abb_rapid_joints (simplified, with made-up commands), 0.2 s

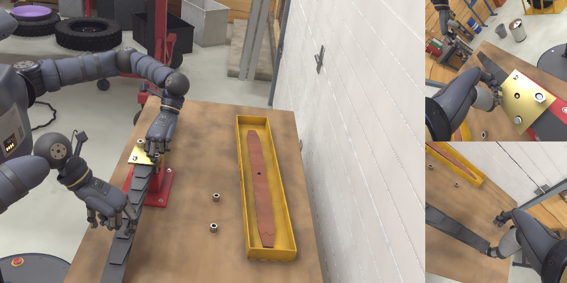R joints 96 70 -73 121 -105 85 -129, 492 -287 200, 0 0 -100, 100 0 0, 61, tips 15 9 125, 24 85 126, 6 85 126, -10 40 66, -22 39 60. L joints 96 36 -87 86 125 -75 -57, 516 79 148, 1 0 -100, 27 96 0, 10, tips 14 -33 123, 24 -56 124, 6 -61 125, -10 -43 56, -22 -42 51. Torso joints 595. Base. Camera 731 -982 892, -4 85 -53, 99 10 8
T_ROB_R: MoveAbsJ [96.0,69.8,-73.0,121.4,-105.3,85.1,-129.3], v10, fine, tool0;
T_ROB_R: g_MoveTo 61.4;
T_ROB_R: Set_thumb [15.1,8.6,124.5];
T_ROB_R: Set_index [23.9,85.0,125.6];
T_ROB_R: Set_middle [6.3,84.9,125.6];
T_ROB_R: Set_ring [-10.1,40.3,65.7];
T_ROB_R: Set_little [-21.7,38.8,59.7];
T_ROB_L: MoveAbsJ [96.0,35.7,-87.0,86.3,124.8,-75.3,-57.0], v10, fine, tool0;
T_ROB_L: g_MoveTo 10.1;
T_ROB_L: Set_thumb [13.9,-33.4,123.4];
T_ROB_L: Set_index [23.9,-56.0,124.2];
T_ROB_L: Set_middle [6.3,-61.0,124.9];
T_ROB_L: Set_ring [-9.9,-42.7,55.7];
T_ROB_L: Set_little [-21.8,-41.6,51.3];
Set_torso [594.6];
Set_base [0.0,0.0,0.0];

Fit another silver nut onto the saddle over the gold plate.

T_ROB_R: MoveAbsJ [95.9,69.9,-73.1,121.5,-105.4,84.9,-129.3], v10, fine, tool0;
T_ROB_R: Set_thumb [15.2,8.8,124.5];
T_ROB_R: Set_index [23.7,84.5,125.6];
T_ROB_R: Set_middle [6.3,84.7,125.6];
T_ROB_R: Set_little [-21.0,38.9,59.1];
T_ROB_L: MoveAbsJ [94.5,26.0,-85.3,72.7,128.4,-94.8,-84.1], v300, fine, tool0;
T_ROB_L: g_MoveTo 0.0;
T_ROB_L: Set_thumb [14.1,-49.3,117.9];
T_ROB_L: Set_index [22.9,-51.7,122.7];
T_ROB_L: Set_middle [5.4,-51.0,121.3];
T_ROB_L: Set_ring [-10.0,-42.6,55.7];
T_ROB_L: Set_little [-21.3,-41.1,51.7];
Set_torso [595.9];
